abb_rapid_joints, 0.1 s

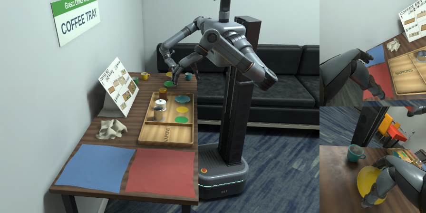R joints -34 83 2 114 112 -75 -107, 255 -416 53, -6 -1 -100, -32 95 1, 96, tips 16 -16 120, 28 100 125, 6 102 125, -17 99 121. L joints -16 65 45 134 76 -92 21, 416 440 381, 0 0 -100, -100 0 0, 96, tips 17 13 122, 29 -106 123, 6 -107 125, -18 -107 121. Torso joints 719. Base. Camera 759 1527 868, -17 -86 -49, -98 20 -2
T_ROB_R: MoveAbsJ [-33.6,82.7,2.3,113.7,112.3,-74.8,-106.7], vmax, fine, tool0;
T_ROB_R: g_MoveTo 96.0;
T_ROB_R: Set_thumb [15.9,-16.4,120.0];
T_ROB_R: Set_index [28.4,100.0,125.0];
T_ROB_R: Set_middle [5.6,101.7,124.7];
T_ROB_R: Set_ring [-17.3,99.2,121.4];
T_ROB_L: MoveAbsJ [-16.4,64.9,45.3,133.6,75.5,-91.9,20.7], vmax, fine, tool0;
T_ROB_L: g_MoveTo 96.0;
T_ROB_L: Set_thumb [16.8,12.6,122.0];
T_ROB_L: Set_index [29.1,-106.0,123.5];
T_ROB_L: Set_middle [5.6,-106.9,124.6];
T_ROB_L: Set_ring [-18.0,-107.0,121.0];
Set_torso [719.3];
Set_base [0.0,0.0,0.0];

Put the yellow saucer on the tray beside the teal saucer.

T_ROB_R: MoveAbsJ [-33.6,83.6,1.6,120.8,111.0,-71.2,-100.3], vmax, fine, tool0;
T_ROB_R: g_MoveTo 85.6;
T_ROB_R: Set_thumb [15.5,-7.7,122.4];
T_ROB_R: Set_index [28.5,90.3,126.9];
T_ROB_R: Set_middle [5.6,99.9,124.6];
T_ROB_R: Set_ring [-17.3,96.6,121.8];
T_ROB_L: MoveAbsJ [-16.4,64.9,45.4,133.5,75.6,-91.9,20.7], vmax, fine, tool0;
